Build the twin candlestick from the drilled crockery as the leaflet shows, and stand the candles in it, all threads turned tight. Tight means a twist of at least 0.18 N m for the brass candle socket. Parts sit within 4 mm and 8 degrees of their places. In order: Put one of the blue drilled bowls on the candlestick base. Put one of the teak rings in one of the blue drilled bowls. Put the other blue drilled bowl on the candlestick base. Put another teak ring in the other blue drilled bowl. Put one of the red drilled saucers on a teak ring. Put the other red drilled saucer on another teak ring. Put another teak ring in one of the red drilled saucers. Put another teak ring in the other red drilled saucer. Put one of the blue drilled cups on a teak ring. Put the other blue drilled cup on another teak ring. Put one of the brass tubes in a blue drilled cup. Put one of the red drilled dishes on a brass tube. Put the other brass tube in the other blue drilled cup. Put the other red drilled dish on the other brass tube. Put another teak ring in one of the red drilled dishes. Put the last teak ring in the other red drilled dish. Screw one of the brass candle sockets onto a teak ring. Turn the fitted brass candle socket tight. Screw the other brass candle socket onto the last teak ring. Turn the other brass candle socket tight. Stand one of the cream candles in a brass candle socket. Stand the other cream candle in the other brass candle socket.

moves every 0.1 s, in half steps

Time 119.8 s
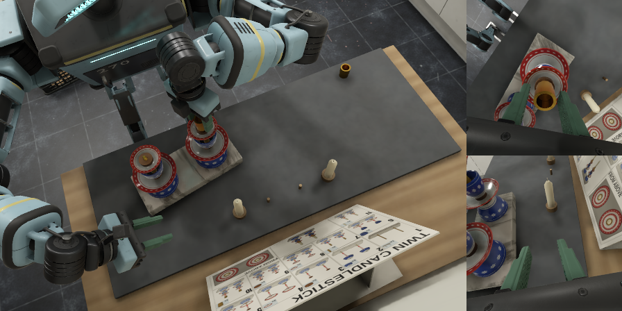C564 R448698305565564541553500415039e350670327 L469679361500600500576500436041e528655399

hold
L500500500500450500500e502472510
L500500500500400500500
L500498500500380500500
L500500500500378500500e505478511
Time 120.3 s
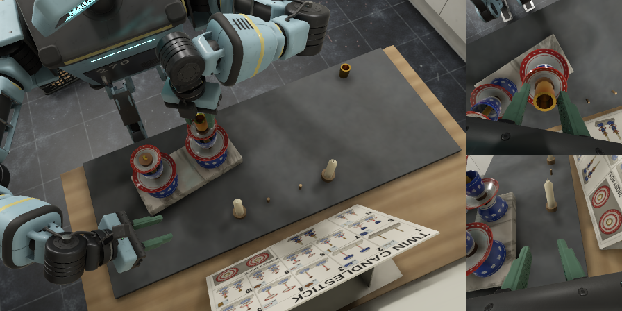C564 R448698305565564541553500415039e350670327 L469679361500600500599500488041e529650401

L500500500500378500500
L500500500498380501500
L500500500498378501500e504474514
L500500500500378500500
L500500500500378500500
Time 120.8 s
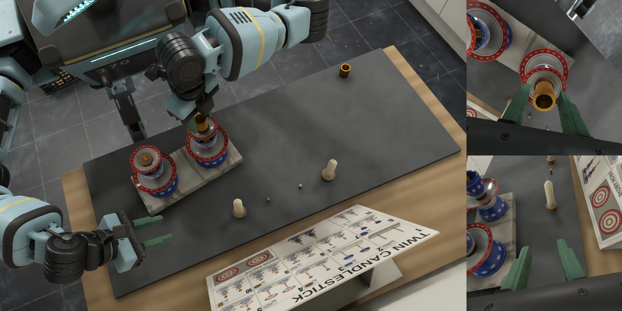C564 R448698305565564541553500415039e350670327 L469679361500600500553500585041e530644404

L500500500498380501500
L500498500498380501500e501476513
L500500500500378500500
L500500500500378500500e497470512
L500500500498380501500
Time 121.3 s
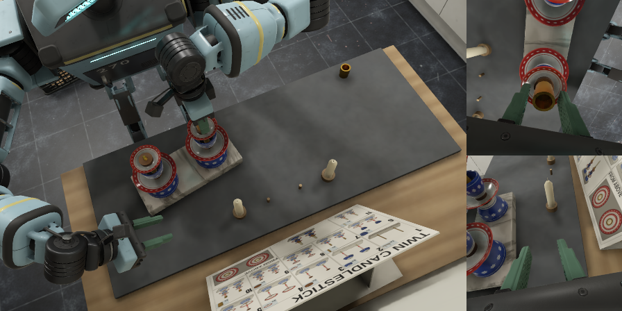C564 R448698305565564541553500415039e350670327 L469679361500600500447500585041e529638407

L500498500498380501500
L500500500498380501500e497474512
L500500500500378500500
L500500500500380500500
L500500500500378500500e490468513
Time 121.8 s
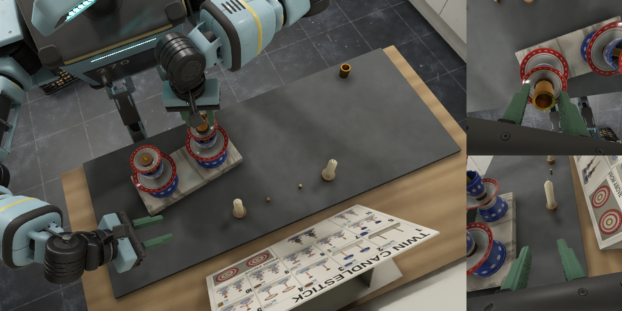C564 R448698305565564541553500415039e350670327 L469679361500600500401500489041e528631410

L502500499498378501500
L500498500498380501500
L500500500500388500460e488470512
L500500500500430500500
L500500500500474500500
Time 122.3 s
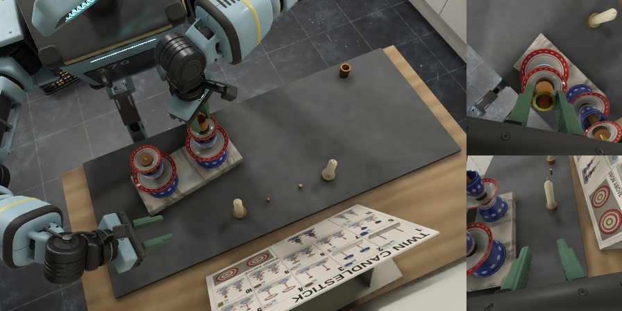C564 R448698305565564541553500415039e350670327 L469679361500600500453500412028e526623413

L500500500500496500500
L500500500500508500500e502508495
L500500500500550500500e513534485
L500500500500596500500
L500500500502618499500
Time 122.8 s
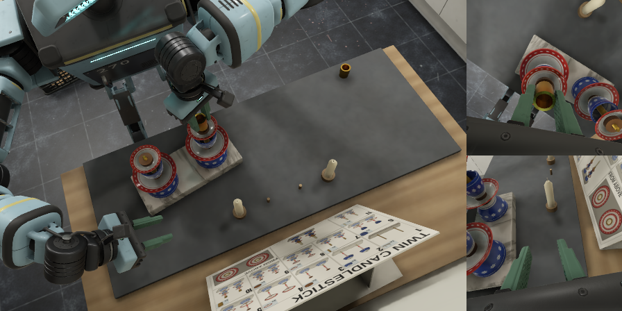C564 R448698305565564541553500415039e350670327 L469679361500600499426500432028e528629411

L500500500502618499500
L500500500502614499500
L500500500502610499500e501512493
L500500500502610499500
L500500500502616499500
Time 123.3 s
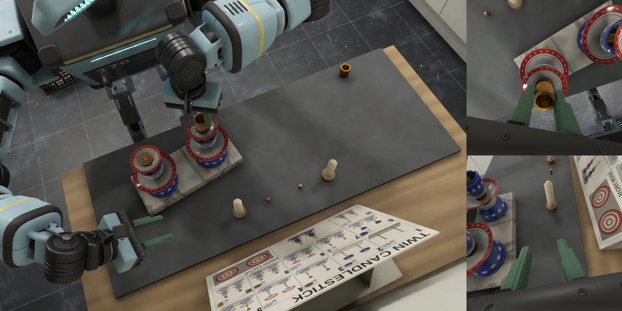C564 R448698305565564541553500415039e350669327 L469679361499600499405500531028e529635408

L500500500502620499500e502522490
L500500500501620497500
L498500501499620498500
L500500500500622500500
L498500501500622500500e500522489
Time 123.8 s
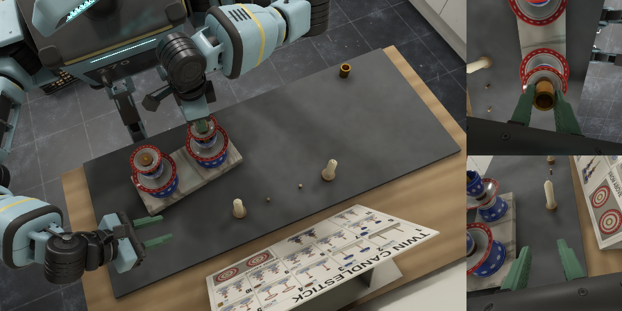C564 R448698305565564541553500415039e350670327 L469679361499600500475500597028e530642405

L500500500502620499500
L498500501502620499500
L498500501502620499500e499516492
L498500501502620499500
L498500501502622499500
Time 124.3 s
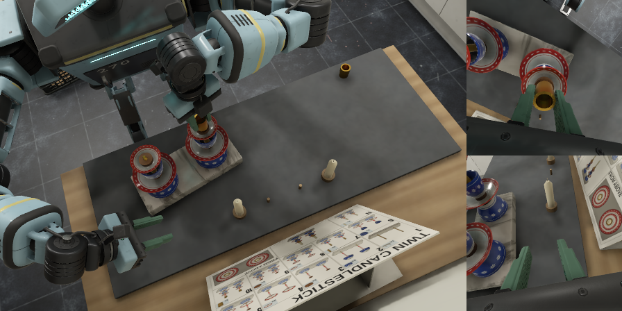C564 R448698305565564541553500415039e350670327 L469679361500600500583500556028e530647403

L500500500502622499500
L500500500502622499500e495520489
L500500500502620499500
L498500501501620497513
L498500501501584497500
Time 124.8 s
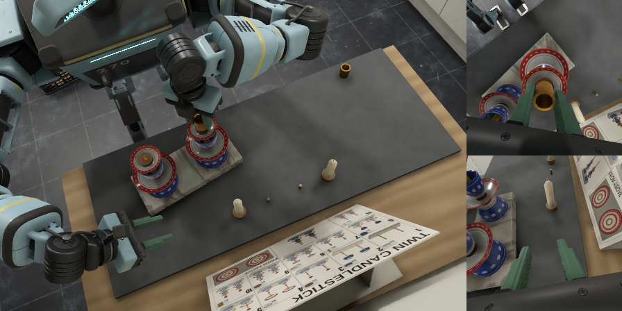C564 R448698305565564541553500415039e350670327 L469679361500600500586500450036e528654400

L500502500502538499500
hold
L500500500500500500500
hold
hold
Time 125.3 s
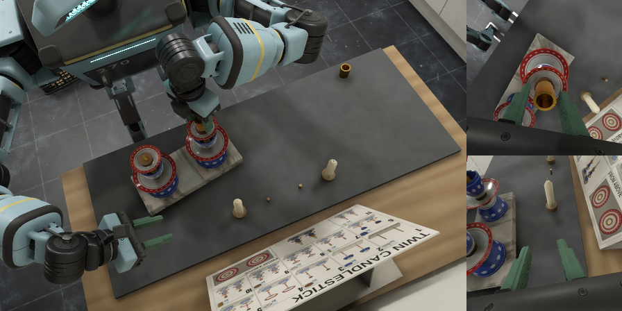C564 R448698305565564541553500415039e350670327 L469679361500600500577500436041e528655399

hold
L500500500500450500500e506472513
L500500500500400500500
L503498501498380501500
L500500500498380501500e506476513
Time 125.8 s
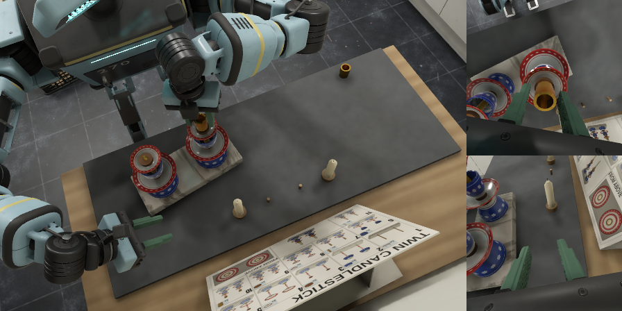C564 R448698305565564541553500415039e350670327 L469679361500600500600500499041e529650401

L500500500500378500500
L500500500500378500500
L500500500500378500500
L500500500498378501500e504476514
L500500500498378501500
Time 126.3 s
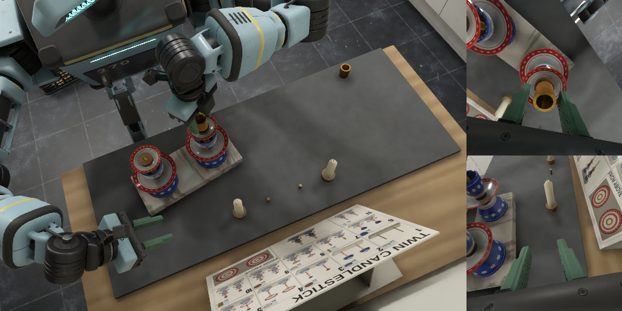C564 R448698305565564541553500415039e350670327 L469679361500600500543500590041e530644404

L500500500498380501500
L500500500500380500500e498474510
L500500500500378500500
L500498500498380501500
L500500500498378501500e497472514
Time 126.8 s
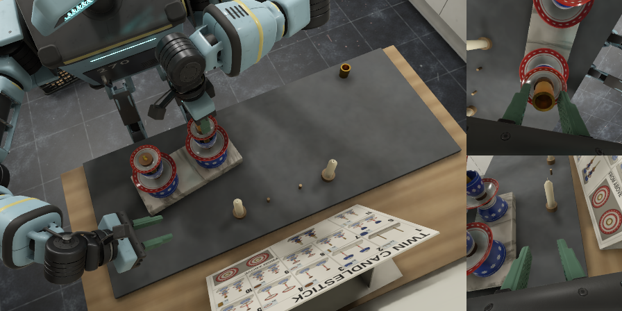C564 R448698305565564541553500415039e350670327 L469679361500600500438500578041e529637407

L502500499498378501500
L500500500500380500500
L500500500500380500500e492470512
L500500500498378501500
L500498500498378501500
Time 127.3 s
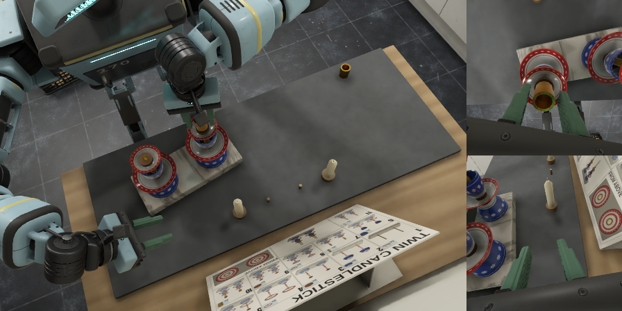C564 R448698305565564541553500415039e350670327 L469679361500600499403500477041e528630411

L500498500500380500500e490470511
L500500500500380500500
L500500500500388500460
L500500500500430500500
L500500500500474500500
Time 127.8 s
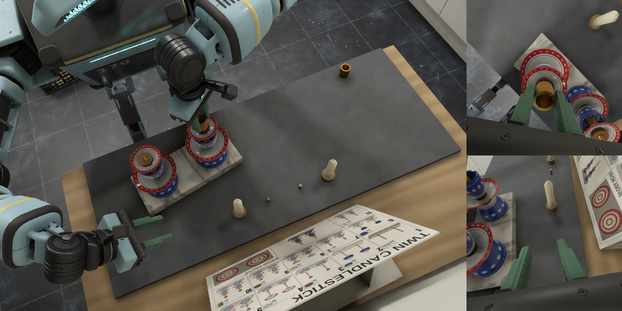C564 R448698305565564541553500415039e350670327 L469679361500600500455500411028e526623413

L500500500
L500500500500508500500
L500500500500552500500e510526489
L500500500500596500500
L500500500500618500500
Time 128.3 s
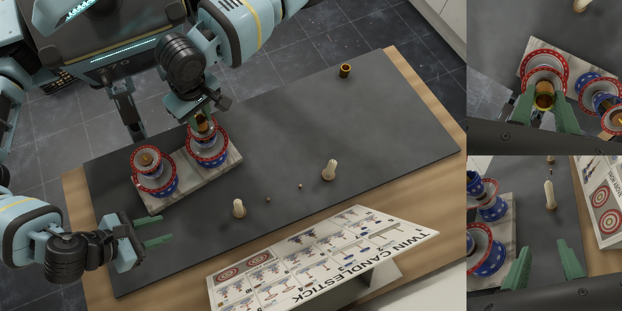C564 R448698305565564541553500415039e350670327 L469679361500600500420500440028e527627411

L500500500500620500500
L500500500502622499500
L500500500502620499500e502520488
L500500500500616500500e499510494
L500500500500610500500
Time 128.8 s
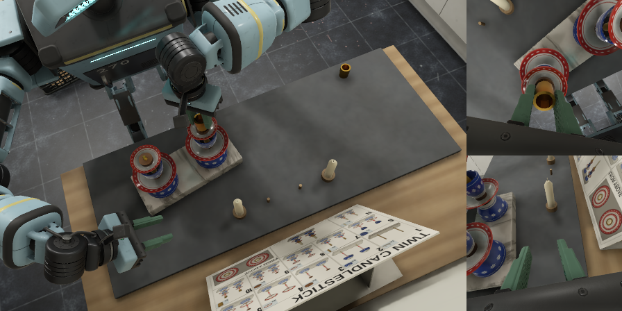C564 R448698305565564541553500415039e350670327 L469679361500600500410500544028e529634408

L500500500500610500500
L500500500500616500500e502524488
L498500501500620500500
L498500501502622499500
L498500501502622499500e500520489
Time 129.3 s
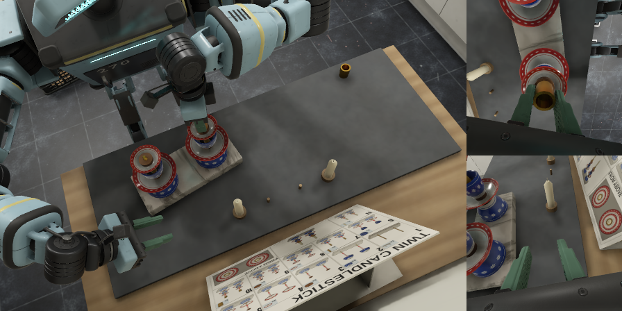C564 R448698305565564541553500415039e350670327 L469679361500600500486500599028e530641405

L498500501502622499500
L498500501502620499500
L498500501502620499500
L498500501502620499500e498520490
L498502501502622499500
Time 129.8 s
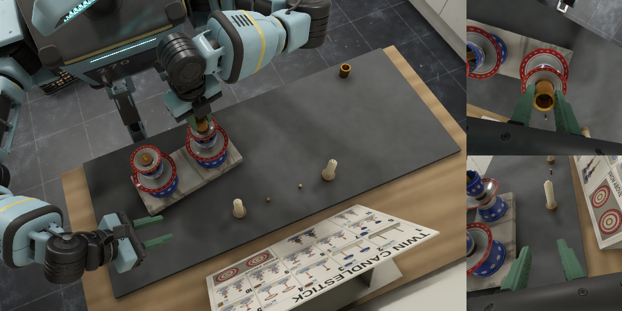C564 R448698305565564541553500415039e350670327 L469679361500600500589500546028e530647403

L498502501502624499500
L500502500502620499500e496518491
L500502500502622499500
L500502500501620497513
L498502501501584497500
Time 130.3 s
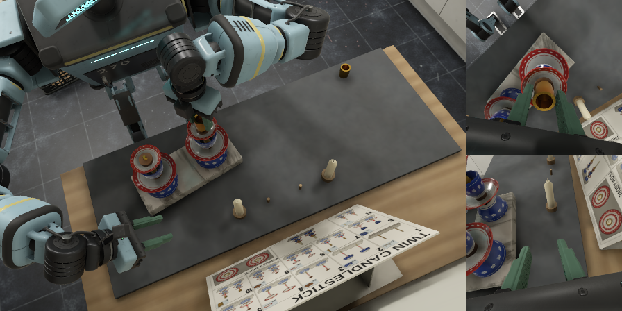C564 R448698305565564541553500415039e350670327 L469679361500600500582500443040e529653400

L498500501502538499500
L500500500
L502500499500500500500
hold
L500500500
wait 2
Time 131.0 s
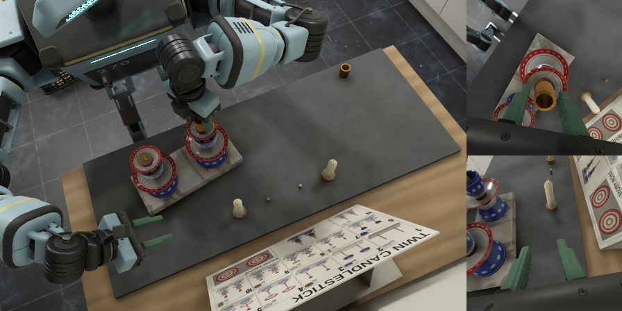C564 R448698305565564541553500415039e350670327 L469679361500600500577500436041e528654400

L500500500500450500500e506472513
L500500500500400500500
L500498500498380501500
L500500500498380501500e505480511
L500500500500378500500
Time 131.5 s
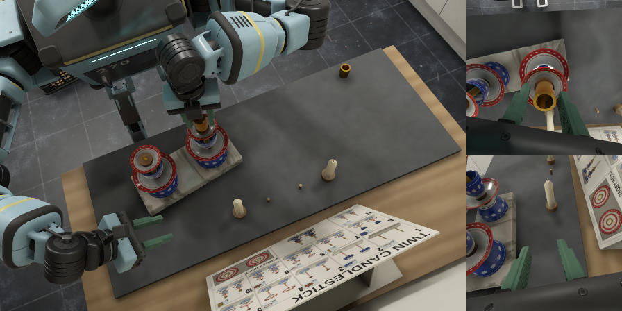C564 R448698305565564541553500415039e350670327 L469679361500600500598500521041e529648402

L500500500500378500500
L500500500500378500500e504474514
L500500500498380501500
L500500500498378501500
L500500500498380501500e498474512
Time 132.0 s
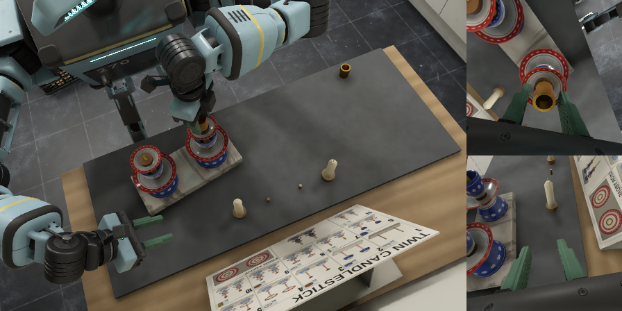C564 R448698305565564541553500415039e350670327 L469679361500600500522500597041e530642405

L500498500498378501500
L500498500500380500500
L500500500500380500500e498476512
L500500500498378501500
L501500502498378501500
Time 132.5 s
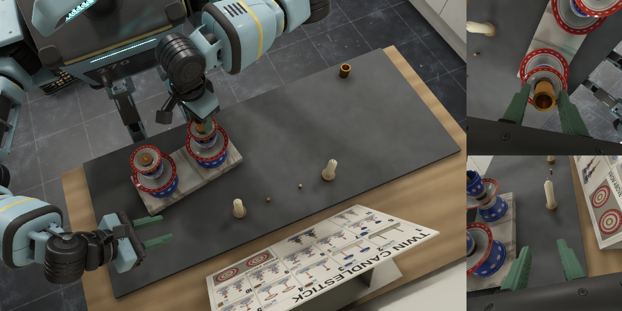C564 R448698305565564541553500415039e350670327 L469679361500600500422500562041e529635408

L500500500498380501500e495470513
L500500500500380500500
L500500500500380500500
L500500500500378500500e490470513
L500500500498378501500
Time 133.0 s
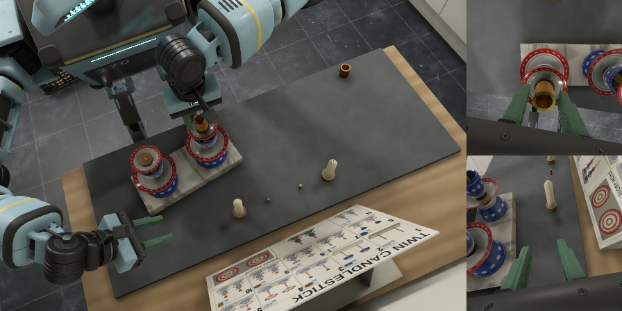C564 R448698305565564541553500415039e350670327 L469679361500600500410500457041e527627411

L500498500498378501500
L500500500500386500460e486468513
L500500500500428500500
L500500500500474500500
hold
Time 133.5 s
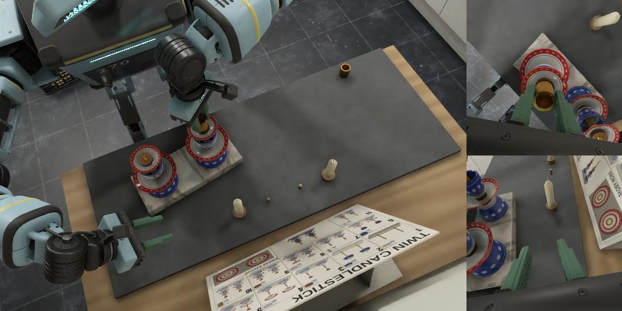C564 R448698305565564541553500415039e350670327 L469679361500600500455500411028e525621414

L500500500500508500500
L500500500500550500500e510524489
L500500500500596500500
L500500500500616500500
L500500500502620499500
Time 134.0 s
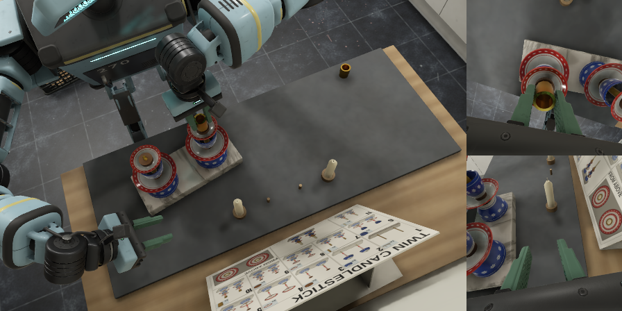C564 R448698305565564541553500415039e350669327 L469679361500600499414500450028e527627411

L500500500502622499500e508528488
L500500500500622500500
L500500500500620500500
L500500500500622500500e503526488
L500500500500620500500
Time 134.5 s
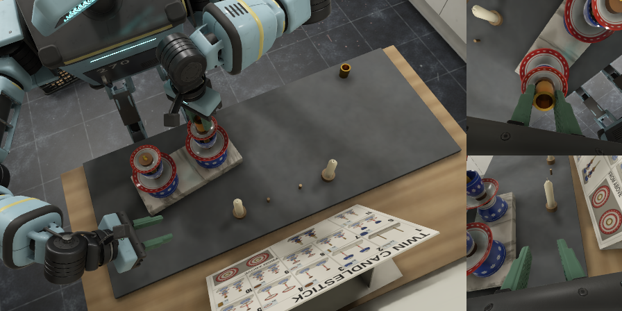C564 R448698305565564541553500415039e350670327 L469679361500600500424500565028e529635408

L498500501502622499500
L498500501502620499500e502524488
L498500501500622500500
L498500501500622500500
L498500501502624499500e500522489
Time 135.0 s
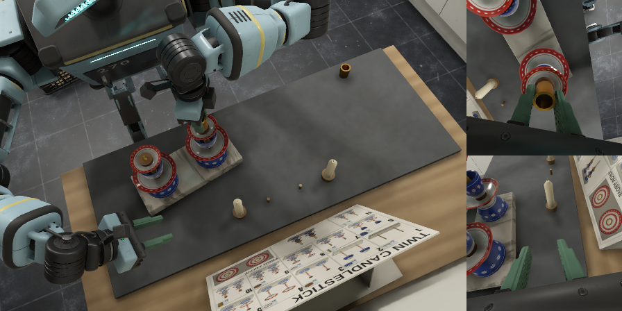C564 R448698305565564541553500415039e350670327 L469679361500600500526500597028e530642405

L498500501502622499500
L498500501502622499500
L498500501502622499500e497522488
L498500501502622499500
L498500501502620499500e496516491
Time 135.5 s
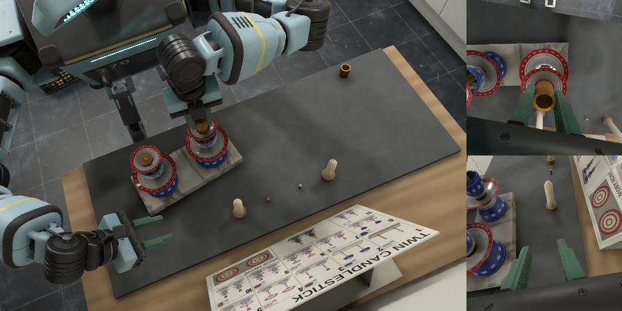C564 R448698305565564541553500415039e350669327 L469679361500600500598500518028e530648402

L498500501502620499500
L498500501502620499500
L500500500500614500513
L498500501500574500500e498508496
hold
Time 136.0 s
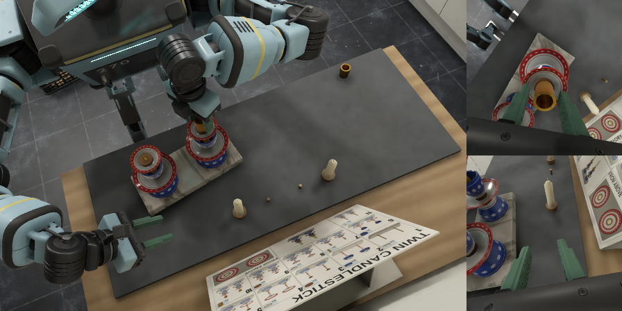C564 R448698305565564541553500415039e350669327 L469679361500600500577500436041e529653400

L500500500
hold
hold
hold
L500500500500452500500e501480506
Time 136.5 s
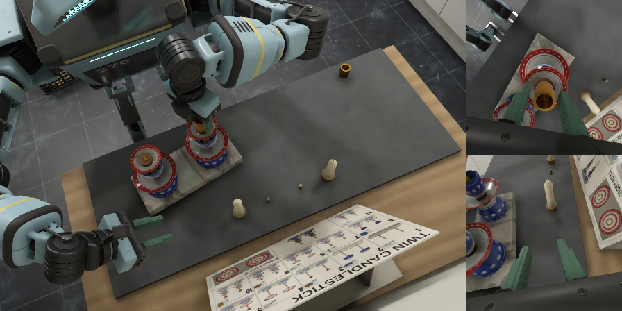C564 R448698305565564541553500415039e350669327 L469680361500600500579500439041e529653400

L500500500500404500500
L500500500500386500500e503472512
L500500500500384500500
L500498500498384501500
L500500500498384501500
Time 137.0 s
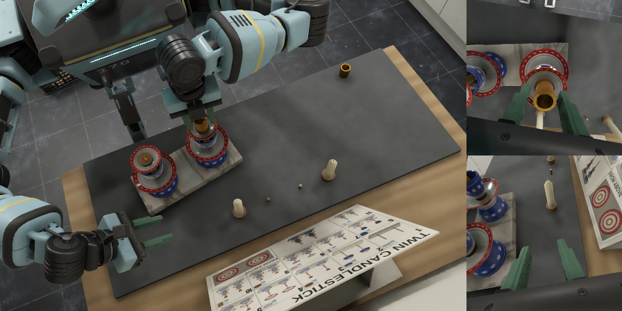C564 R448698305565564541553500415039e350670327 L469679361500600500592500539041e530646403

L500500500500384500500e500474511
L500500500500384500500
L500500500498384501500
L501500502498384501500e500480511
L500498500500384500500
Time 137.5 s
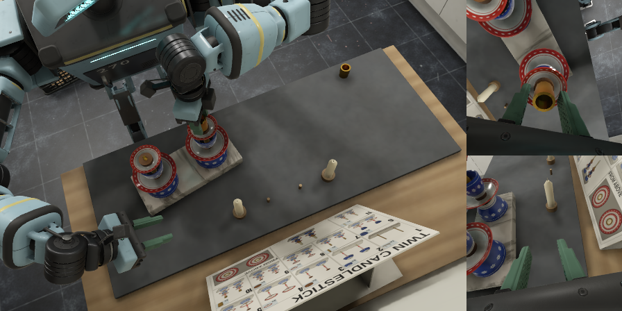C564 R448698305565564541553500415039e350670327 L469679361500600500509500600041e530640406

L500500500500382500500e498474512
L500500500498384501500
L500500500498384501500e497472514
L500500500500384500500
L500498500500384500500
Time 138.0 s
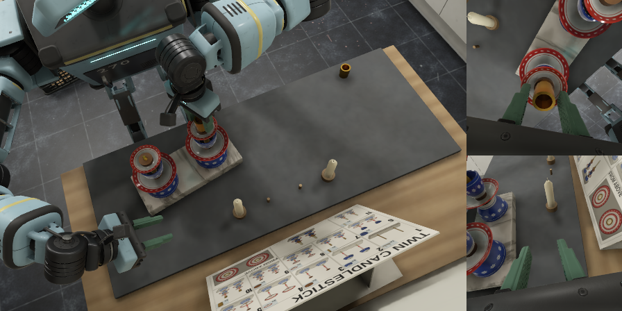C564 R448698305565564541553500415039e350670327 L469680361500600500423500563041e529634409

L500500500498386501500e495472513
L500500500498384501500
L500500500498384501500
L500500500500384500500e490472511
L500500500500384500500
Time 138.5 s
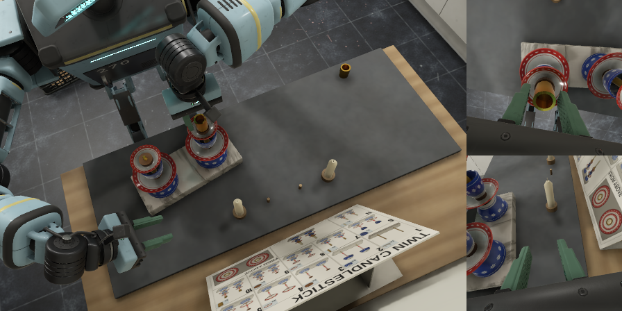C564 R448698305565564541553500415039e350670327 L469680361500600500412500453041e527626412

L500498500500390500460
L500500500500432500500
L500500500500476500500
hold
hold
hold
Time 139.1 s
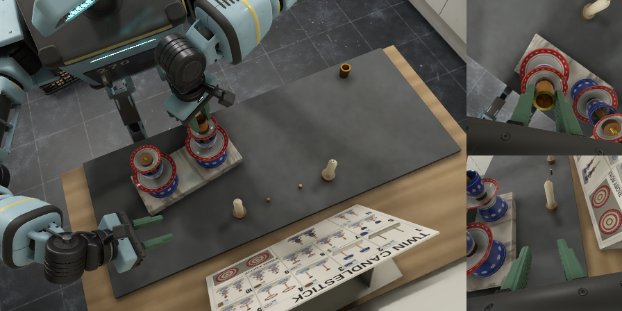C564 R448698305565564541553500415039e350670327 L469679361500600500438500421028e526623413

L500500500500546500500e510526489
L500500500500594500500
L500500500500614500500
L499500498500614500500
L499500498502614499500
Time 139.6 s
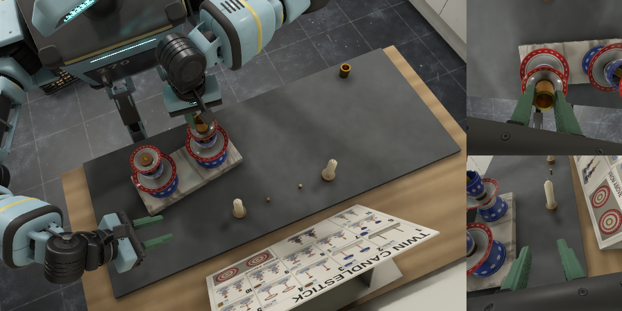C564 R448698305565564541553500415039e350670327 L469679361500600499403500475028e528631410

L499502498502614499500e507524491
L499502498500610500500e502512495
L499502498500606500500
L499502498500608500500e503518492
L497502499500610500500
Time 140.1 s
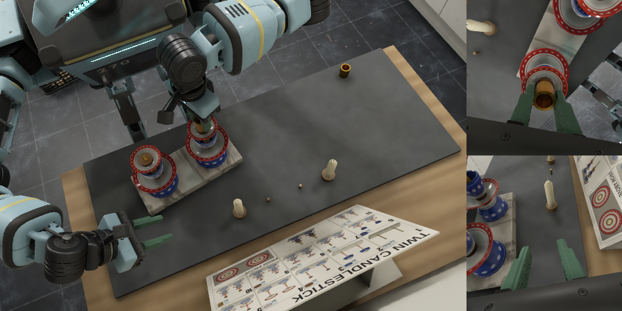C564 R448698305565564541553500415039e350670327 L469679361499600500436500577029e529636408

L500500500500480500500
hold
hold
hold
hold
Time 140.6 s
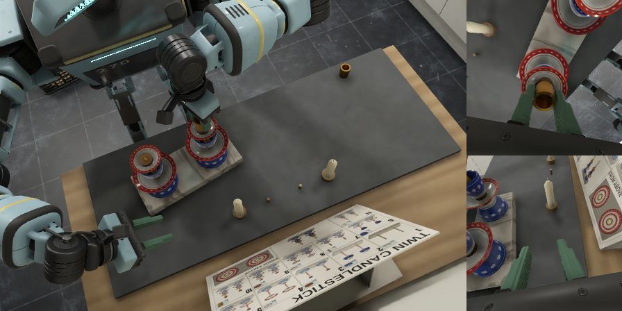C564 R448698305565564541553500415039e350670327 L469679361499600500430500571028e529636408

L500500500500512500500
L500500500500522500500
L500500500500528500500
L500500500500526500500
L500500500500518500500
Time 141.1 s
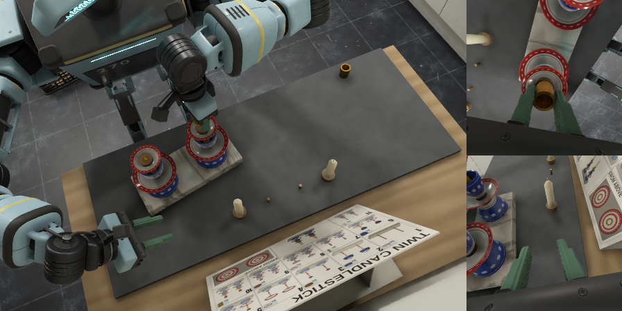C564 R448698305565564541553500415039e350670327 L469679361499600500441500581028e530637407

hold
hold
L500500500500502500513
hold
hold
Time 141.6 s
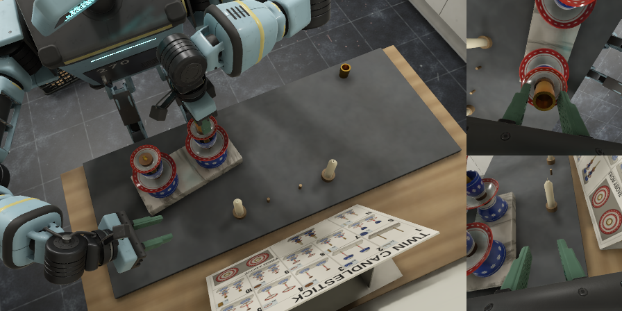C564 R448698305565564541553500415039e350670327 L469679361499600500445500584041e530638407

hold
hold
hold
L518496512
L541496528
L567504545500498500500e550510565
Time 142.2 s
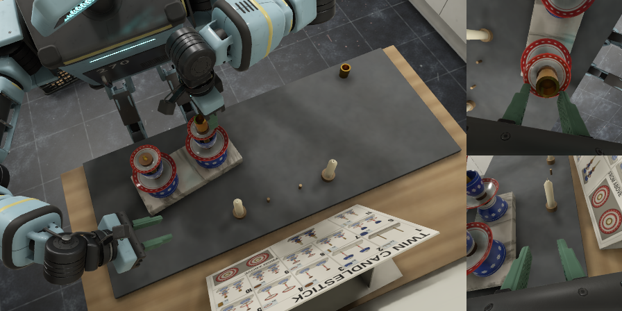C564 R448698305565564541553500415039e350670327 L475679365499600500445500584041e533638411

L585514559500494500500
L594522566500472500500
L596526565500448500500
L597528567502434499500
L597530567502432499500e536532613
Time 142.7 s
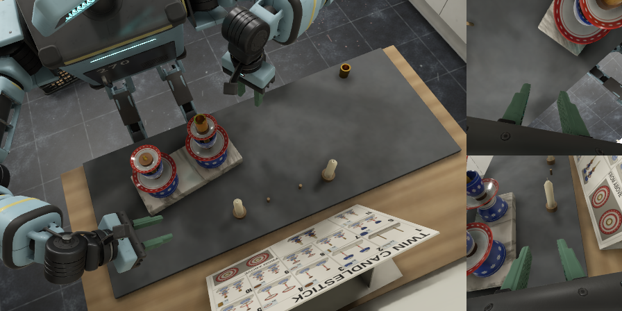C564 R448698305565564541553500415039e350670327 L498685380499600499421500562041e548646437

L597532567500432500500
L597532567500432500500
L597532567502432499500
L596534565502430499500
L595534563502432499500
